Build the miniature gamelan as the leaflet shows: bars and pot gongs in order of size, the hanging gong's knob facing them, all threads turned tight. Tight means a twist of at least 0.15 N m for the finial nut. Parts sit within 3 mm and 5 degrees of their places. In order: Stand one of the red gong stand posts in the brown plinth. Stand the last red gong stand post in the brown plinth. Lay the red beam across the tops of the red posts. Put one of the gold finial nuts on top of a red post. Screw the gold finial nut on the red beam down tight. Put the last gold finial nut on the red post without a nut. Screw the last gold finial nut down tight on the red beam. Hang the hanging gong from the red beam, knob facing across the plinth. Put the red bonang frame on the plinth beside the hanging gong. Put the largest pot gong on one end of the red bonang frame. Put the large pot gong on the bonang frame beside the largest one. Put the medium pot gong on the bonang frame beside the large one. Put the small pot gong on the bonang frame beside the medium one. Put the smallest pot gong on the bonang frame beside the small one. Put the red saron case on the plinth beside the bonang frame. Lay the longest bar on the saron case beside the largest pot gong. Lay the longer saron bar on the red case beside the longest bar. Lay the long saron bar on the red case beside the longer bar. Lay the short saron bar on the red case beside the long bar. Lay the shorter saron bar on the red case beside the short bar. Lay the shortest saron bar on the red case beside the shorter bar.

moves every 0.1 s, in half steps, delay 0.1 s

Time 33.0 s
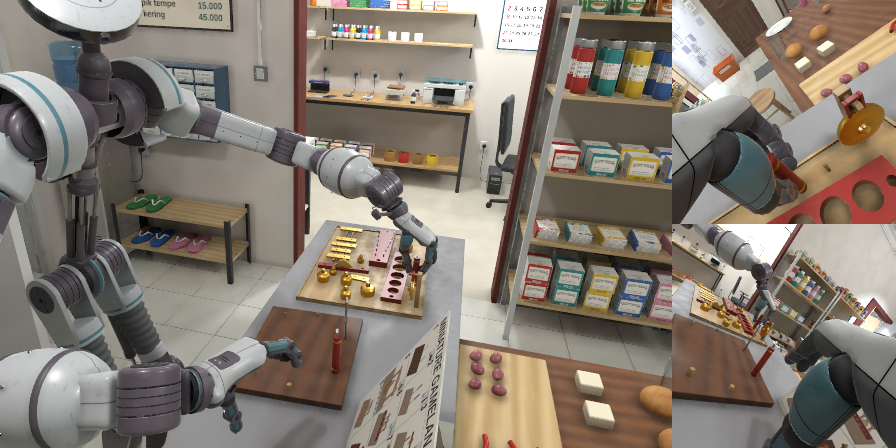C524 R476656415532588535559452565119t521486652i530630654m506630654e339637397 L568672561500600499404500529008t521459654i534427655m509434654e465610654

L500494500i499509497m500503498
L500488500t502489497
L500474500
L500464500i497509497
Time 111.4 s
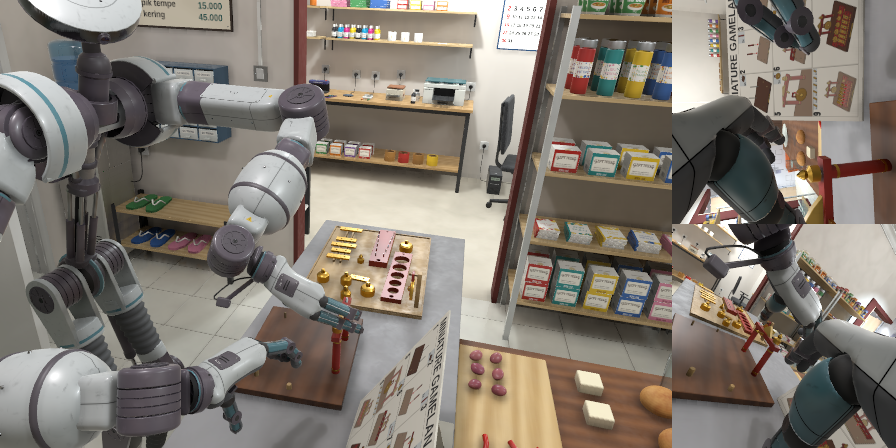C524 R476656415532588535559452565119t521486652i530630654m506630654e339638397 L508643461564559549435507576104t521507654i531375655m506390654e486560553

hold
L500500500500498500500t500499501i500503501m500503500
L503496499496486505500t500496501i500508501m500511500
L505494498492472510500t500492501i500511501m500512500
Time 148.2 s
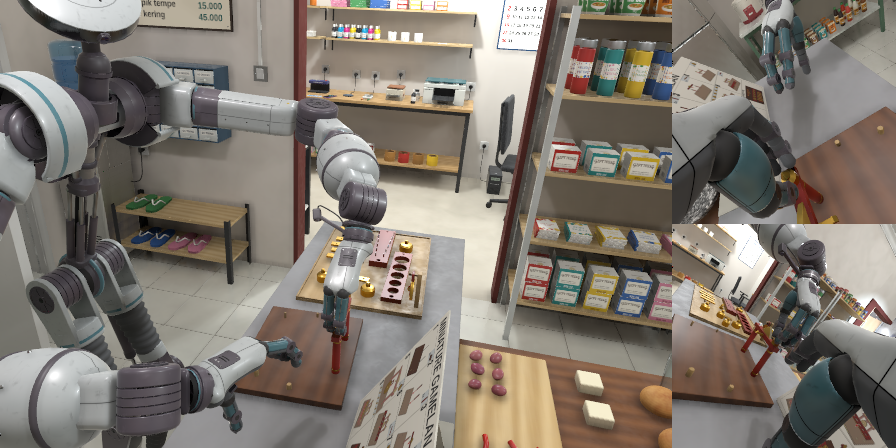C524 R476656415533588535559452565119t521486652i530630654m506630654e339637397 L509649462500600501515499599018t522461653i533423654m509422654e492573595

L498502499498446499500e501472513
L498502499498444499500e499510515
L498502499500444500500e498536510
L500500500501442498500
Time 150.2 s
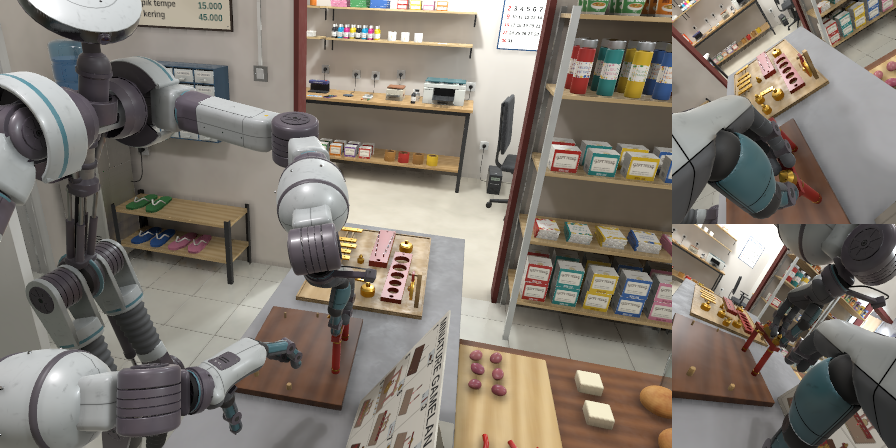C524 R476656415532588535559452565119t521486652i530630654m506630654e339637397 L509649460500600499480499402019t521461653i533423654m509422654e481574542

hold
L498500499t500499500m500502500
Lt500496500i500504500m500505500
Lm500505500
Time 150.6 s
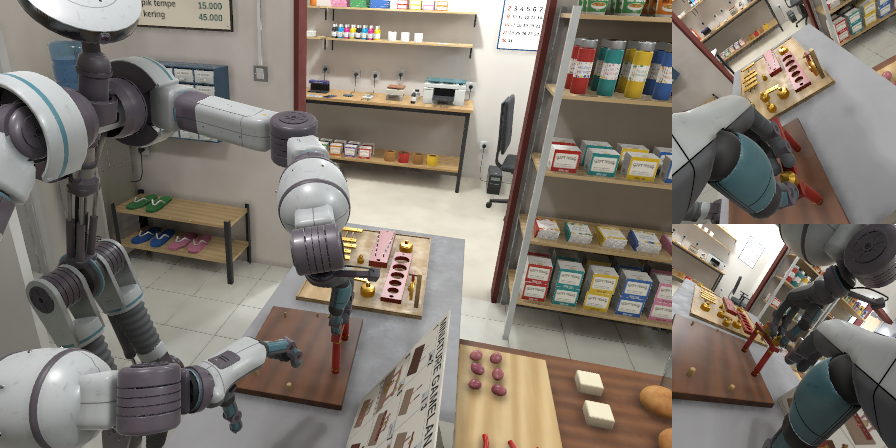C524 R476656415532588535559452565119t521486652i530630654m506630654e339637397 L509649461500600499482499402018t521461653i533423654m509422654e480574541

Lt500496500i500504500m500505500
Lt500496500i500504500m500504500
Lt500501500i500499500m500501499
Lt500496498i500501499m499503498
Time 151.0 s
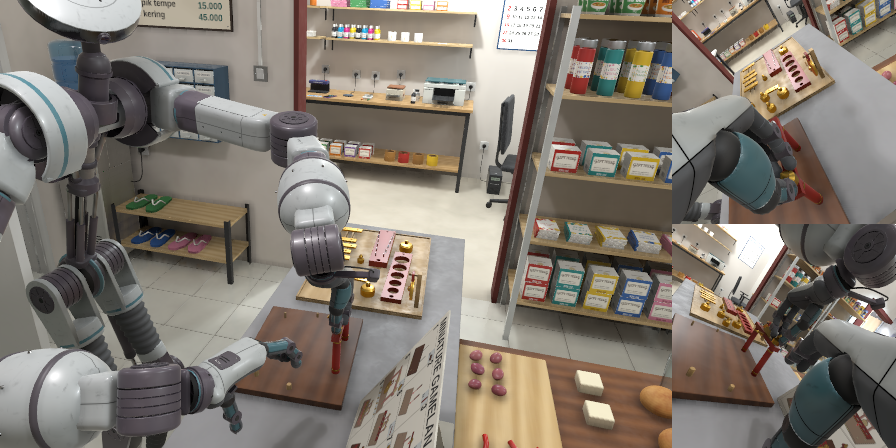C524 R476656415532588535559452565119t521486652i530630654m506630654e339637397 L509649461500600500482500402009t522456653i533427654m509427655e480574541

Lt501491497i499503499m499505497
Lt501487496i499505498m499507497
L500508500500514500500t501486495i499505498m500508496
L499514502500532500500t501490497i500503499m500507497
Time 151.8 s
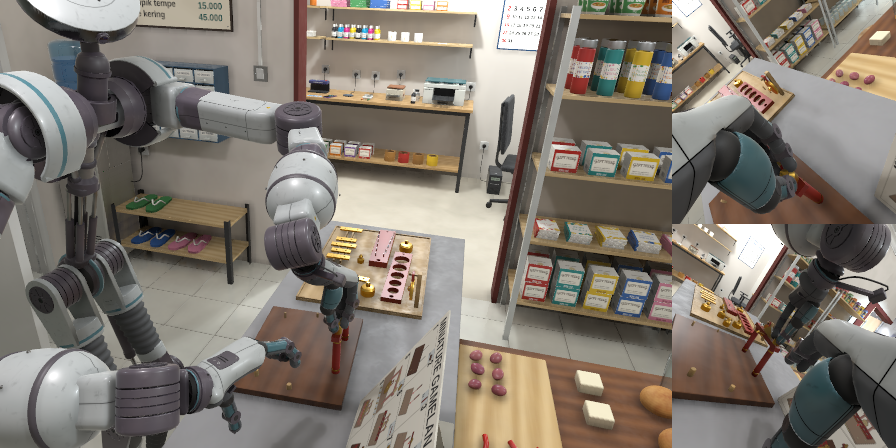C524 R475656415532588535559452565119t521486652i530630654m506630654e339637397 L508650461499600500436500423004t523453652i533430653m508428654e484570548

L501512503497604501500t501481493
L501512503497604501500t501482493i499506498m500510496
L503512503499604502500
L504512501499604504500e518484603
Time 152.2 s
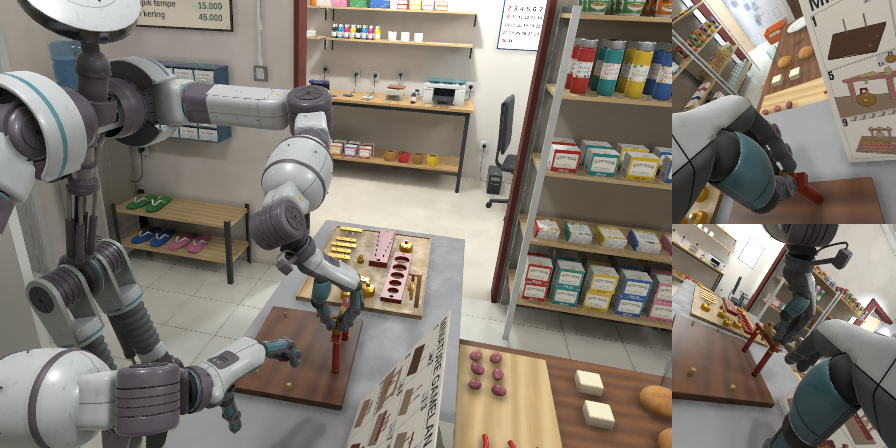C524 R475656415533588535559452565119t521486652i530630654m506630654e339638397 L508650461500600501401500490003t523453652i533431653m508428653e489563566

L502512501499604504500e513486601
L501512503497602503500e507490593
L502512501497592503500e504492574
L502512501499582504500t500482493i499505498m500509496e502492552
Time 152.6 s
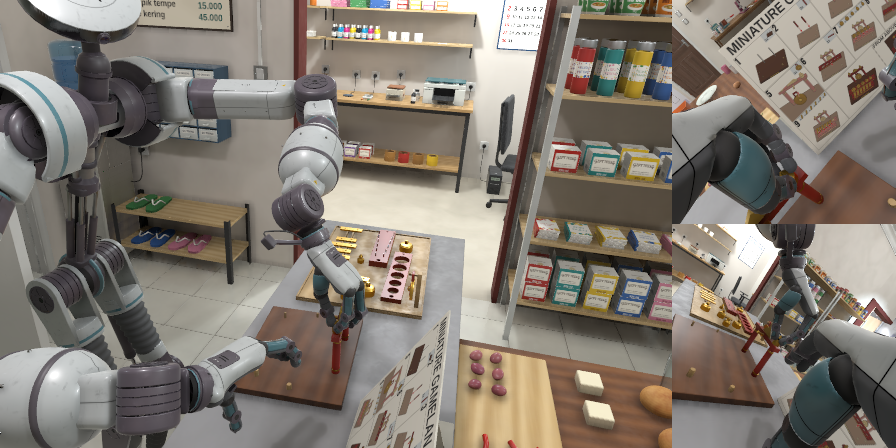C524 R476656415533588535559452565119t521486652i530630654m506630654e339638397 L509650462500600501421500561003t523453652i533431653m508429654e492558586

L502512501499574504500e501488532
L500512500499562502500e499488519
L500512500499552502500e499496508
L500512500500550504500
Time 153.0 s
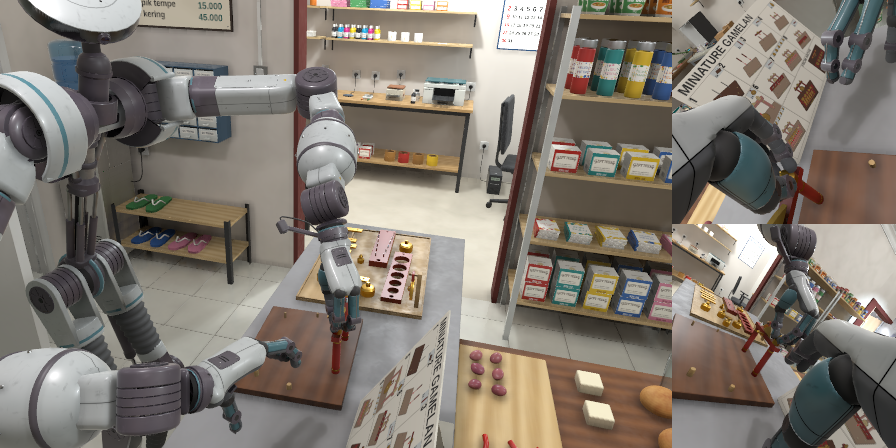C524 R476656415532588535559452565119t521486652i530630654m506630654e339638397 L509650462501600500460500592003t523453652i533431653m508429654e492554593

L500512500501548503500
L500512500499548502500t499483493
L500512500499552502500e502592511
L500512500501552503500e499616504
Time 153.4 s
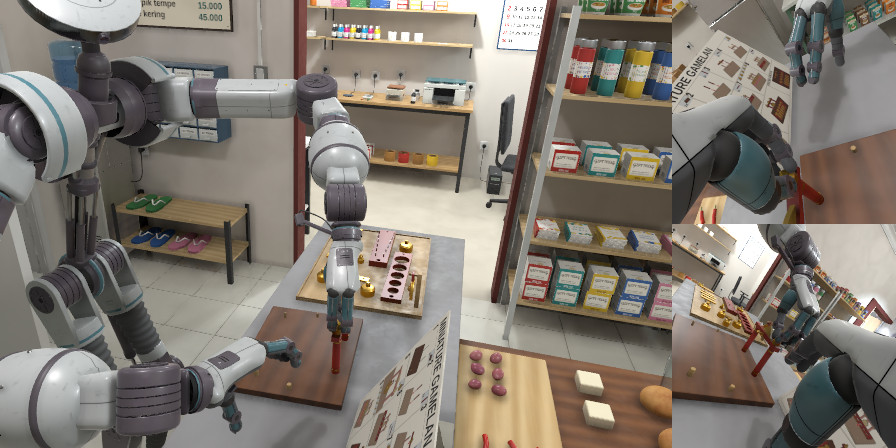C524 R476656415532588535559452565119t521486652i530630654m506630654e339637397 L509650462501600499496501600003t523453652i533431653m508429654e492559595

L500512500503552503500t499481493e494614489
L498514499503560503500e491588467
L498514499502570501500e491560445
L498514499502578501500e491538424
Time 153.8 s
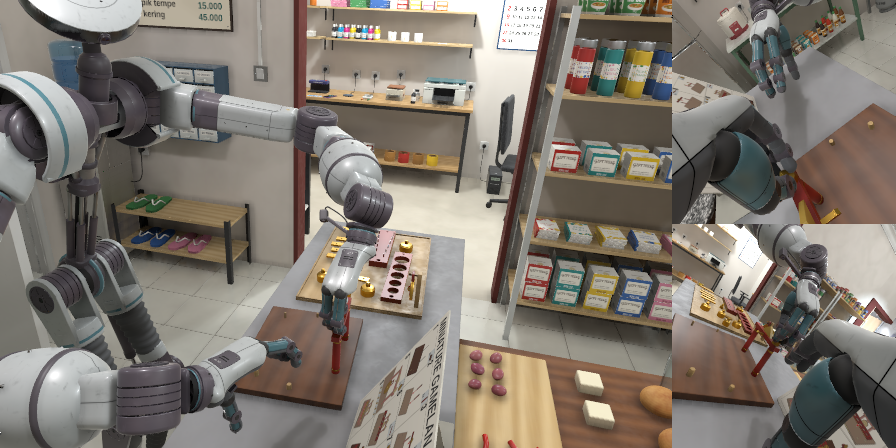C524 R476656415532588535559452565119t521486652i530630654m506630654e339637397 L509649462500600499544501590003t523453651i533431653m508428654e491582590

L500514500504590501500e488524397
L501514498504600501500e484510374
L499514497504604500500e477498363
L498514499504604500500t502482493i499506498m500510496e470488360
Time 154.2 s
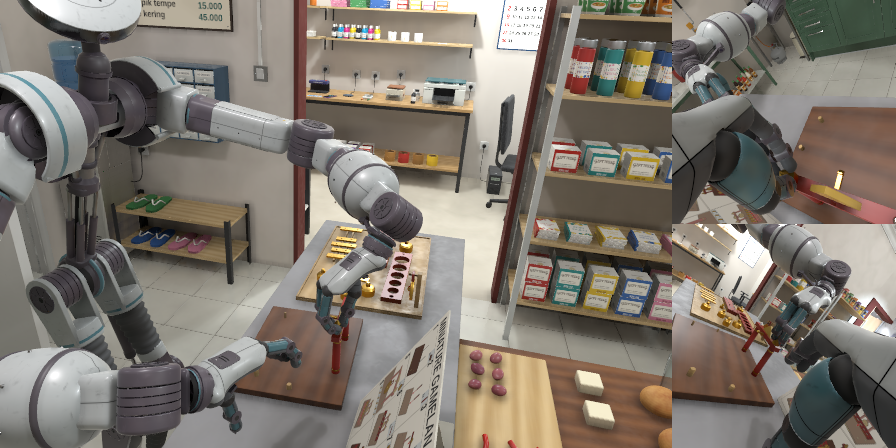C524 R476656415532588535559452565119t521486652i530630654m506630654e339637397 L510650462499600497588502548003t522453651i533431653m508428654e489585574

L498512499505604498500e461482361
L498512499505594498500e460484380
L497512501505556498500
L497512501505520498500
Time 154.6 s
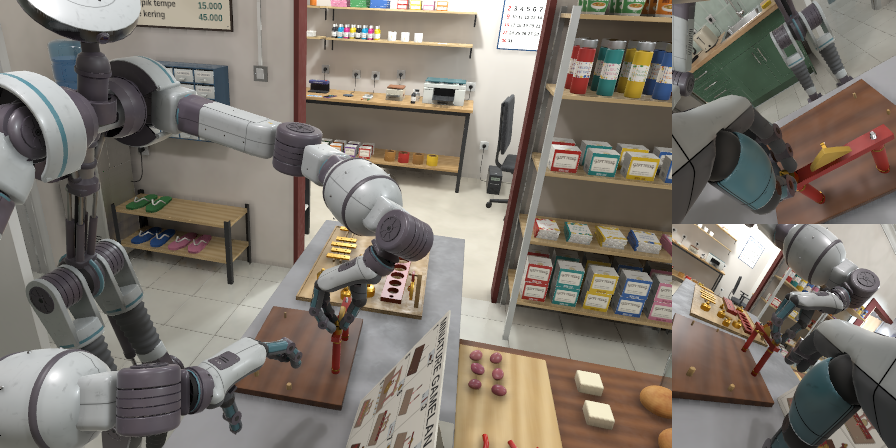C524 R476656415532588535559452565119t521486652i530630654m506630654e339637397 L510650461499600498598501480003t524453652i533431653m508429653e482581547

hold
Lt500482493
L499510504t500487496i499504499m500506498
L499502504t500496499i500501500m500502499
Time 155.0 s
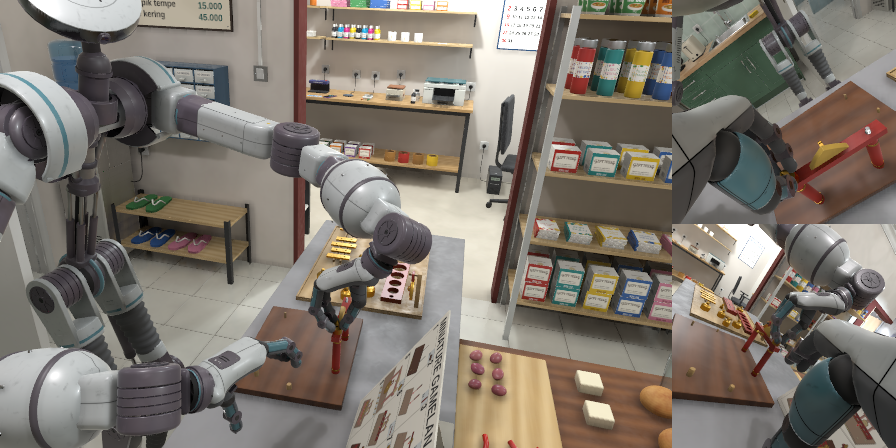C524 R476656415532588535559452565119t521486652i530630654m506630654e339637397 L509650461499600499597501477003t524454652i533431653m508429653e481581544

L500496504t500501500i500499500m500499500
hold
L499498502500490500500i500499500m500499500
L499500502500452500500t500501500i500499500m500499500
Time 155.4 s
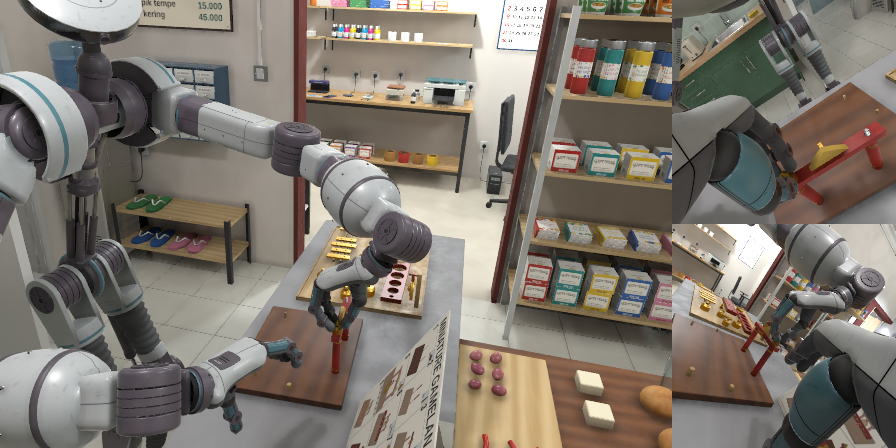C524 R476656415533588535559452565119t521486652i530630654m506630654e339637397 L510649461499600500598500480007t523456652i534430653m508428654e481581545

L499504502500414500500t500502500i500497500m500497500e533516598
L502504505499396502500m500498500
L502500505497392501500e534514641
L499500504496396500500t500502500i500498501m500498500
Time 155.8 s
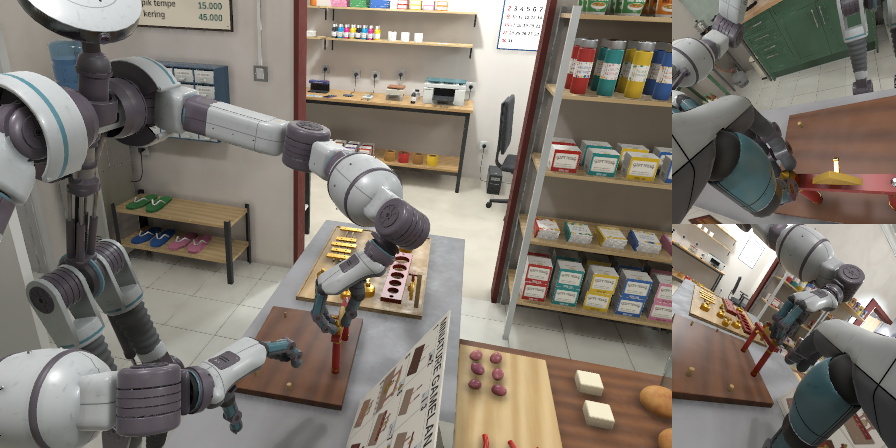C524 R476656415533588535559452565119t521486652i530630654m506630654e339637397 L510649461500600501592499539011t523458652i534427653m508425654e487583561

L497500503496402500500t499502500i500498501e517498629
L497500501495410502500e511482607
L498500499495420502500t499502501i500498501e508460585
L497500501496426500500i500498501m501499501
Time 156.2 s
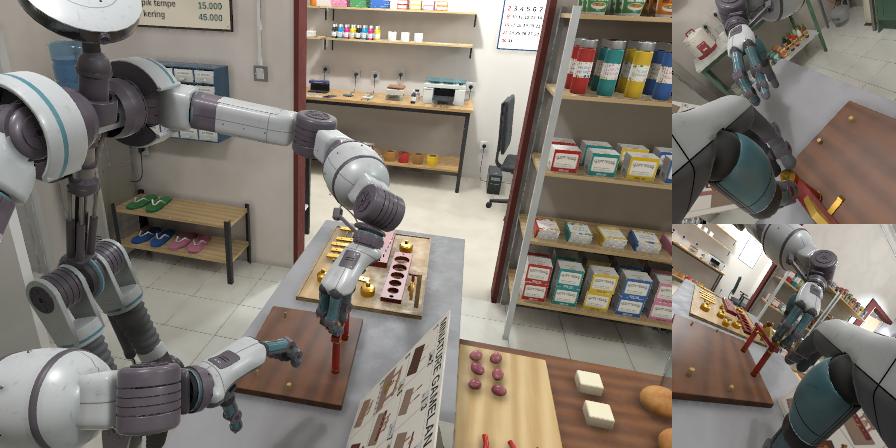C524 R476655415533588535559452565119t521486652i530630654m506630654e339637397 L509649462500600501538499592015t522460652i534425654m508424654e492578590

L497502501496434500500t499502501
L497500501496442499500i500499500e504444529
L497500501498444499500i500499500e502452518
L498500499498444499500e500486517
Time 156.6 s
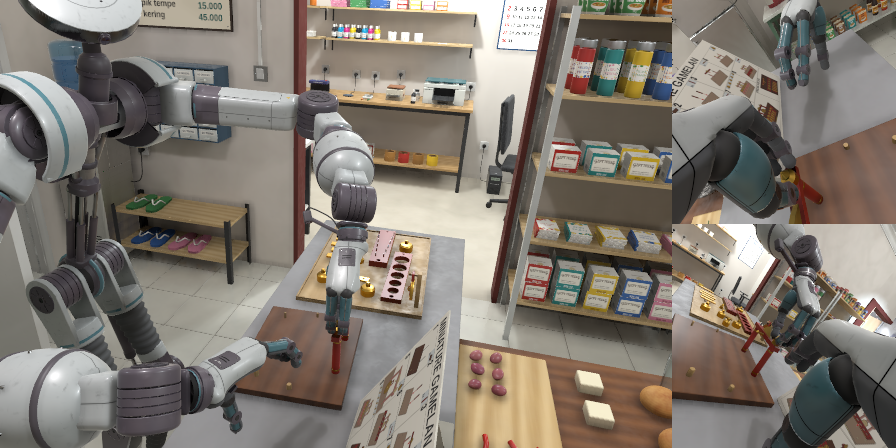C524 R476656415532588535559452565119t521486652i530630654m506630654e339638397 L509649462499600500498500600018t522462653i534423655m509423655e492570596

L497506501500444500500i500499500e498526516
L500504500500442500500
L501498498499440497500
L499498497499436497500
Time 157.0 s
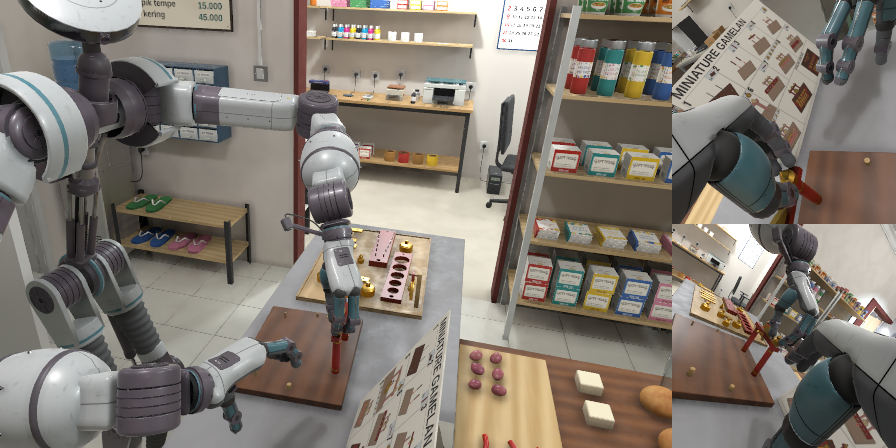C524 R476656415532588535559452565119t521486652i530630654m506630654e339637397 L509649462499600500451500587019t522462653i534422655m509423655e492571598

L496502499501426498500
L498502499503418499500
L500500496503408499500e497516428
L501502496503398499500
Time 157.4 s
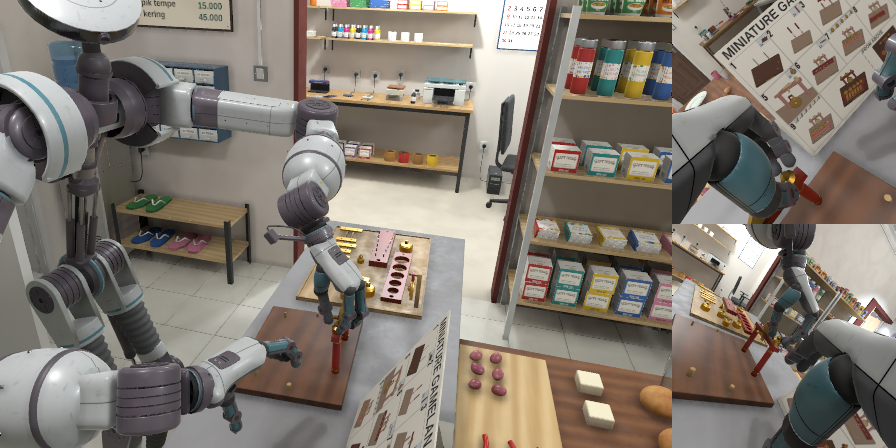C524 R476656415532588535559452565119t521486652i530630654m506630654e339637397 L509649462498600499415499552019t522462653i534422655m509423655e492575593

L500500496503392497500e489520393
L499502497505392498500
L499502497505392498500e476524384
L498502499504392500500e474484383
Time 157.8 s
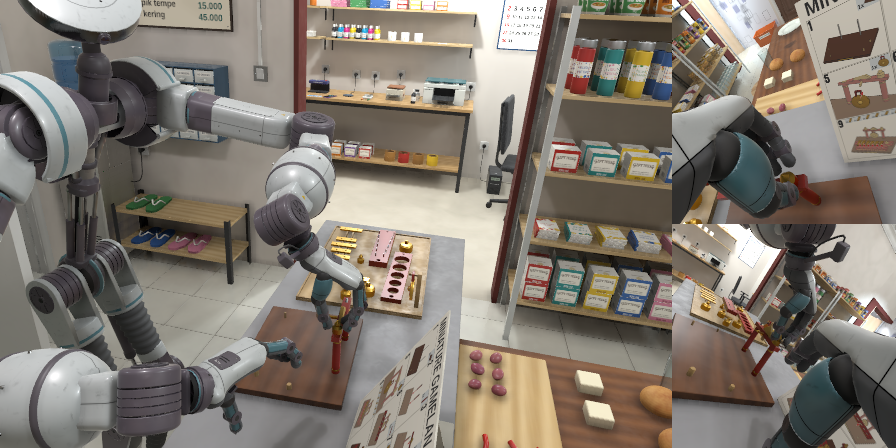C524 R476656415532588535559452565119t521486652i530630654m506630654e339637397 L509649461498600497403498476019t522462653i534422655m509423655e490580573

L499500497506392500500e474448383
L501498498506392500500e469470392
L501500498504392501500e465496407
L501498498504398501500e467484419
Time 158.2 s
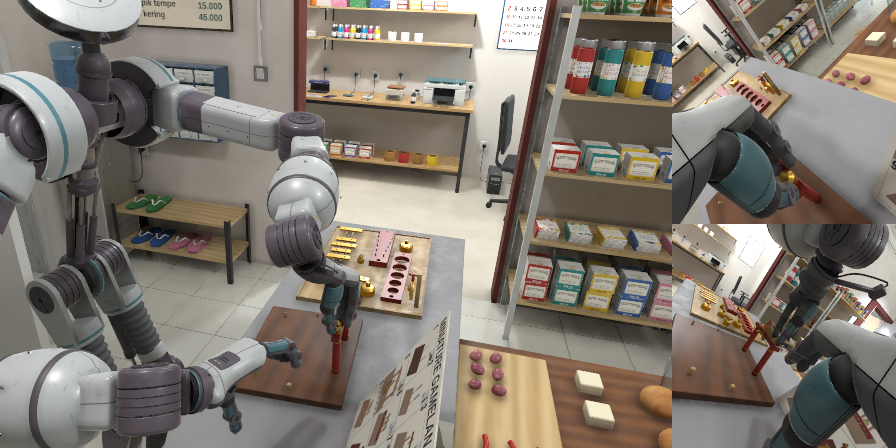C524 R476656415532588535559452565119t521486652i530630654m506630654e339637397 L509650461499600498451498413019t522462653i534422655m509423655e484576551

L502496501504434501500e478478445
L499500502504474501500
hold
hold
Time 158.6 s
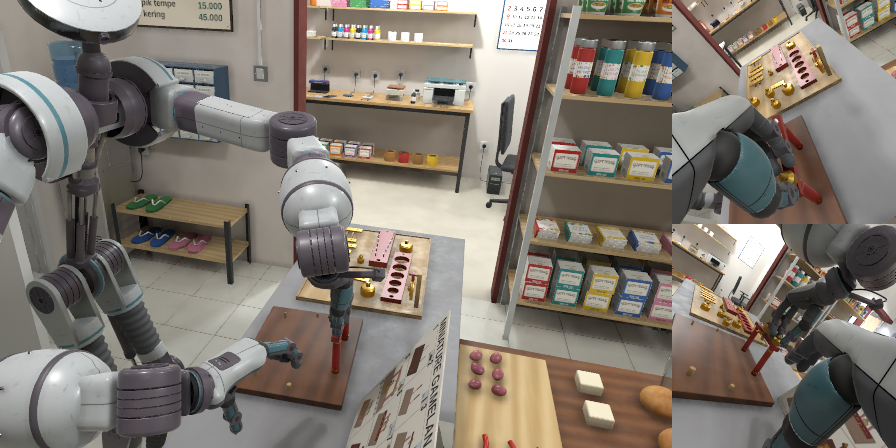C524 R476656415532588535559452565119t521486652i530630654m506630654e339637397 L509649461500600499489499401019t522462653i534422655m509423655e480573540

hold
hold
Lt500496500i500503500m500504500
Lt500494500i500505500m500506500
Li500505500m500506500
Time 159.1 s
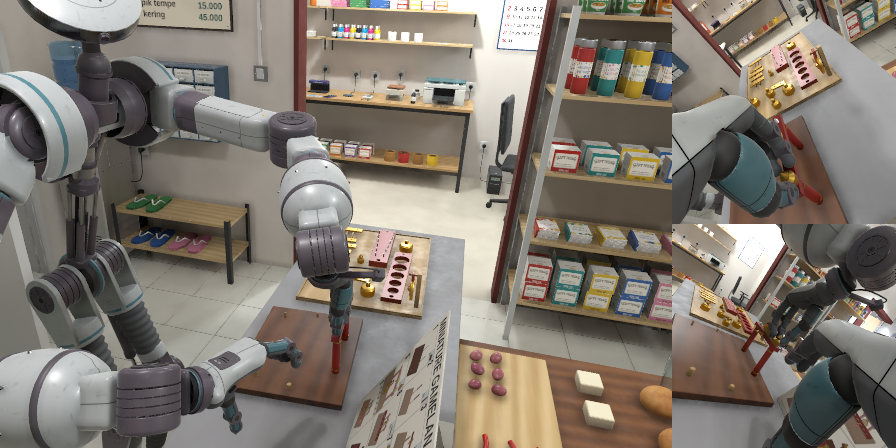C524 R476656415532588535559452565119t521486652i530630654m506630654e339637397 L509649461499600500488500401016t522460653i534424655m509425655e480573540

Lt500495500i500506500m500504500
Lt500497499i500501499m499503498
Lt500493497i499502498m499504497
L500504500500508500500t500496498i500499499m500503498
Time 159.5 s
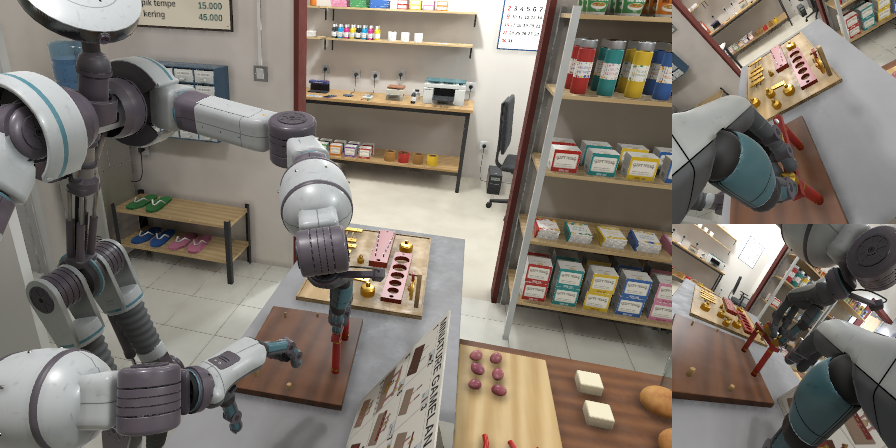C524 R476656415532588535559452565119t521486652i530630654m506630654e339637397 L509649461499600500488500401007t522455653i533429654m509428655e480573540

L500512500500522500500
L499514502500544500500t500495498i500501500m500504498
L500512500500574500500t500491498i499503500m500505498e523492547
L500510500500596500500t500492498i499502500e530470563
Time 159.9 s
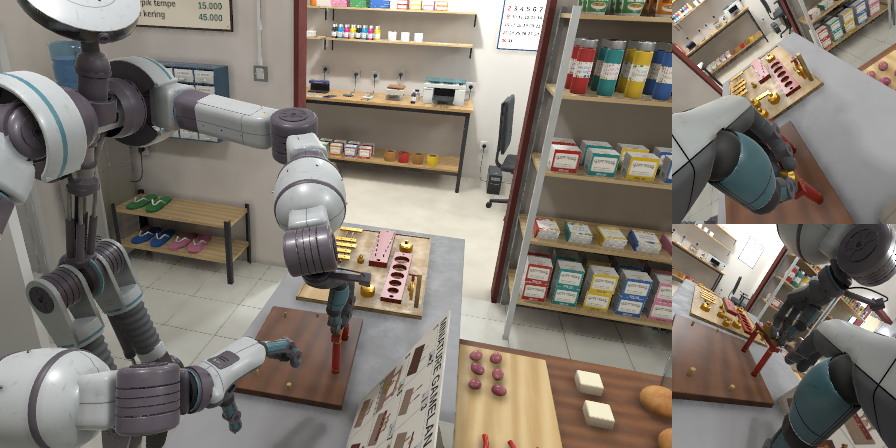C524 R475656415533588535559452565119t521486652i530630654m506630654e339637397 L509650461499600500465500406006t523455652i533429653m509428654e481572542

L502510501498602499500t500493498e530452573
L502510501497604501500t499496499i500500499m500504499e528460583
L502510501499604502500t500496499m500503499e528478594
L502512501499604502500t500497499i500499500e527480598
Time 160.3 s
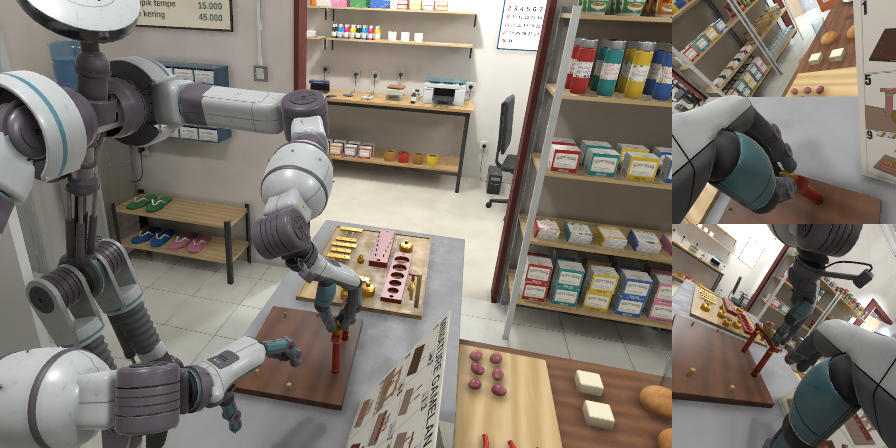C524 R475656415532588535559452565119t521486652i530630654m506630654e339637397 L508650461500600501406500465006t522455653i533429653m509428654e488563562

L501510503497604501500m500502499e522478600
L499510502497604501500e517482603
L499510502497604501500e512488599
L501512503497598501500e506492586
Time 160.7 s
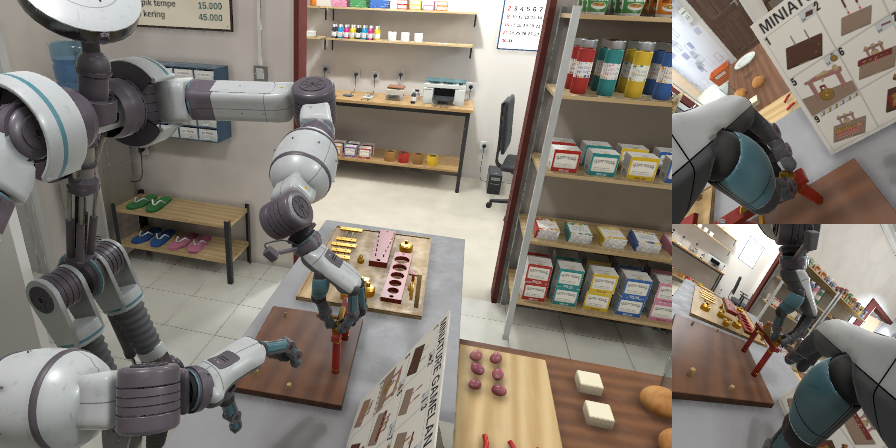C524 R476656415533588535559452565119t521486652i530630654m506630654e339638397 L509650462500600501405500532007t522455652i533429653m509428654e491558577

L501510503497588501500e502492567
L501512503499580504500m500502500e501490548
L502512501499570504500e500490528
L500512500499556502500e501492515
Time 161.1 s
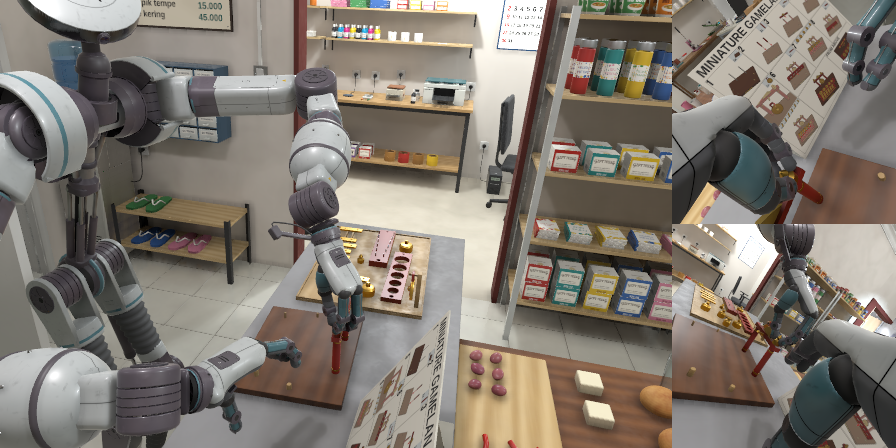C524 R476656415532588535559452565119t521486652i530630654m506630654e339638397 L509650462500600501443499582007t523455652i533428654m509428654e492555590

L499512502499550502500e499496508
L501512503499548502500
L502512501499548502500
L500512500499548502500t498498499i500501500
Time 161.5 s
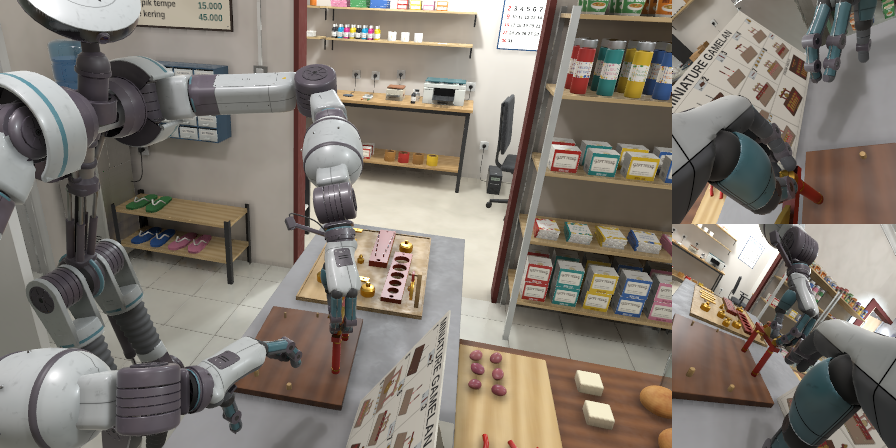C524 R476656415533588535559452565119t521486652i530630654m506630654e339637397 L509650462500600500477500597007t523455652i533428654m509428654e492553593

L500512500499548502500e504586512
L500512500501548503500e501608509
L499512502501552503500e494614498
L499512502501562503500e490600475
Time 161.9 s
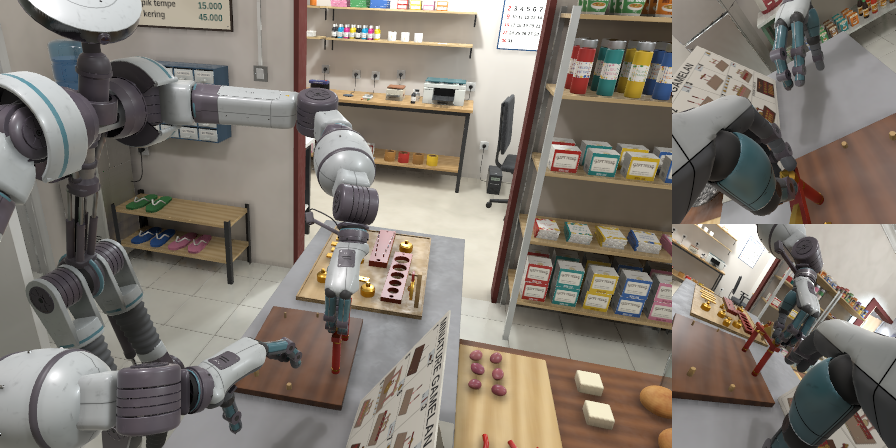C524 R476656415532588535559452565119t521486652i530630654m506630654e339638397 L509650462500600499513500599007t523456652i533428654m509429654e493568595

L497512501501572503500e491570450
L497512501502580501500t498497500i500503499m500499500e492544426
L497512501504590501500e488528403
L497512501504598501500e484514380
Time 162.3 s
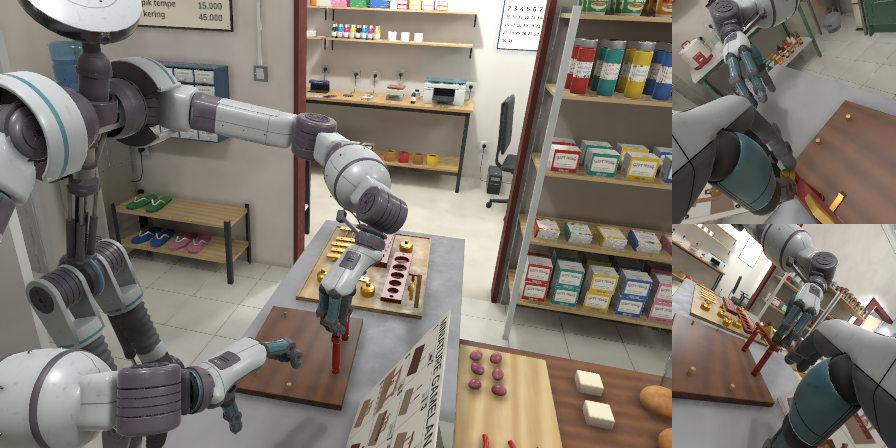C524 R476656415532588535559452565119t521486652i530630654m506630654e339637397 L510650462500600499563501578007t522455652i534426654m508430653e491583586

L496512500504602501500e478502367
L496512500504604500500t501497499i499503499m501500500e469490362
L495510502504604500500e462484364
L497510503504588500500m501498502e463486390
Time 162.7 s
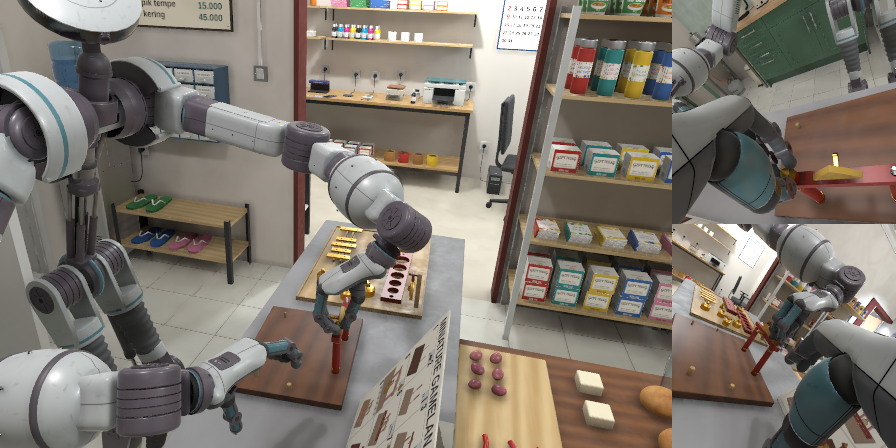C524 R476656415532588535559452565119t521486652i530630654m506630654e339637397 L510650461499600498599501514007t522456653i534425654m508432652e486583560

L498508506504548500500e478492440
L500508504504516500500
Lt497495499
L500510504
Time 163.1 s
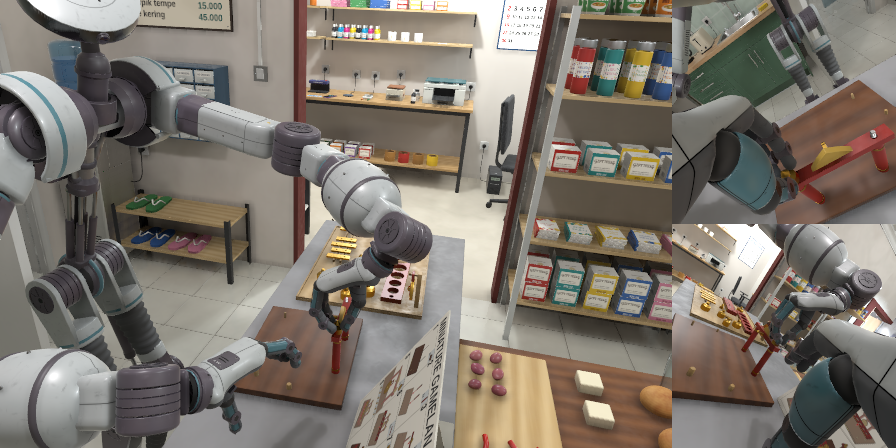C524 R476656415532588535559452565119t521486652i530630654m506630654e339637397 L509650461499600499599501483007t523456653i534426654m509431653e481581546

L500508504t499497499i500501500m500499500
L500502504t501500500i500501500m500499500
L500498504t501501500i500499500
L500498504t501502500
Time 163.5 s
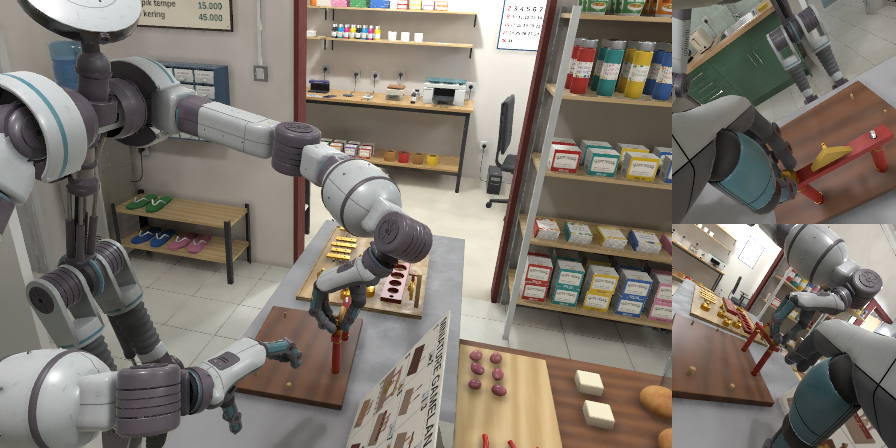C524 R476656415532588535559452565119t521486652i530630654m506630654e339637397 L509650461499600500599501483008t522456653i534426654m508430653e481581545

L500498504i500498500m500499500
Lt501502500m500499500
L500500504500486500500t501502500i500498500m500497500
L500502504500452500500i500499500
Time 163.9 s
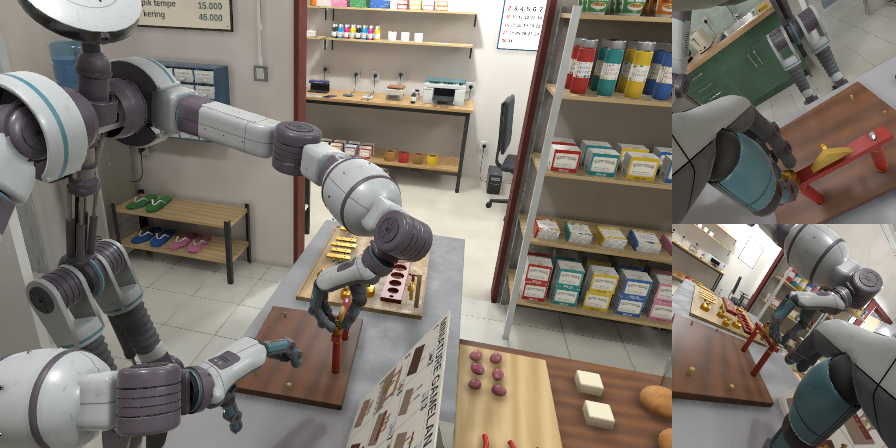C524 R476656415533588535559452565119t521486652i530630654m506630654e339637397 L509649461499600500599501484012t523458653i534424654m508429653e482580546

L500504504500422500500t500502500m500496500e530516595
L500504504499410502500t499502500m500496500
L499500504497408501500t498502500i500499500m501497501e528512624
L497502501496406500500m501498501
